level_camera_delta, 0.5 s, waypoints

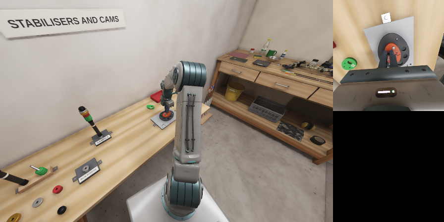R 3 590 637, 0 100 -1, 57 -1 -82, 7. Base. Camera 644, 0 68 73, 100 0 0

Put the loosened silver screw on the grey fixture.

R500496499500415500493 B500500500
